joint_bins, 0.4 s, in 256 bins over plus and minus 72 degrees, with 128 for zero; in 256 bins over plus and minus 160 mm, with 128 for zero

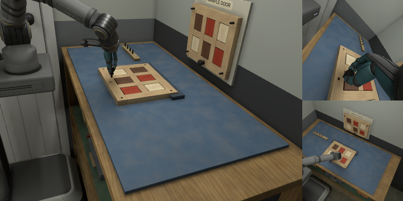R joints 85 36 47 92 11 71 -107, 384 -235 90, 0 0 -100, 49 87 0, 19, tips 13 22 104, 17 54 105, 3 54 105. Torso joints 525. Base. Camera 154 -1141 482, 36 79 -49, 92 -38 6

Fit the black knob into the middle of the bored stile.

128 128 128 128 128 128 128 15 128 128 128 128 128 128 128 128 128 128 128 128 128
